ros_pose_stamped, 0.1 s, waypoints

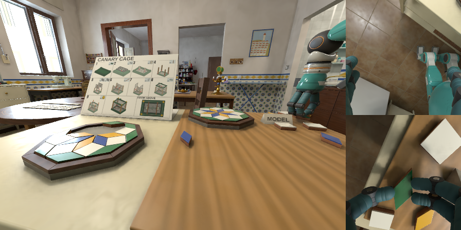R 438 -607 28, 1 1 -100, -2 100 1, 21, tips 0 -20 129, 12 18 130, -12 18 131. L 289 356 268, 0 0 -100, 0 -100 0, 126, tips 0 75 145, 12 -74 147, -12 -74 147. Base. Head -19 16. Camera 181 -30 155, 91 -31 -27, -32 -95 0
right_pose: {position: {x: 0.4382, y: -0.6071, z: 0.0284}, orientation: {x: -0.010, y: 1.000, z: 0.003, w: 0.005}}
right_gripper: {position: 0.0206}
right_thumb: {thumb_x: 0.0000, thumb_y: -0.0200, thumb_z: 0.1294}
right_index: {index_x: 0.0115, index_y: 0.0177, index_z: 0.1301}
right_middle: {middle_x: -0.0115, middle_y: 0.0177, middle_z: 0.1308}
left_pose: {position: {x: 0.2894, y: 0.3564, z: 0.2682}, orientation: {x: 1.000, y: 0.000, z: -0.002, w: 0.002}}
left_gripper: {position: 0.1261}
left_thumb: {thumb_x: 0.0000, thumb_y: 0.0751, thumb_z: 0.1454}
left_index: {index_x: 0.0115, index_y: -0.0740, index_z: 0.1466}
left_middle: {middle_x: -0.0115, middle_y: -0.0740, middle_z: 0.1466}
base: {forward: 0.0000, left: 0.0000, turn_left: 0.000}
head: {pan: -0.325, tilt: 0.278}

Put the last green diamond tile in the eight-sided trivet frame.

right_pose: {position: {x: 0.4414, y: -0.5976, z: 0.0484}, orientation: {x: -0.010, y: 1.000, z: 0.003, w: 0.005}}
right_gripper: {position: 0.0061}
right_thumb: {thumb_x: 0.0000, thumb_y: -0.0160, thumb_z: 0.1277}
right_index: {index_x: 0.0115, index_y: 0.0153, index_z: 0.1293}
right_middle: {middle_x: -0.0115, middle_y: 0.0148, middle_z: 0.1295}
left_pose: {position: {x: 0.2895, y: 0.3561, z: 0.2684}, orientation: {x: 1.000, y: 0.000, z: 0.000, w: 0.000}}
base: {forward: 0.0001, left: -0.0005, turn_left: 0.001}
head: {pan: -0.323, tilt: 0.278}
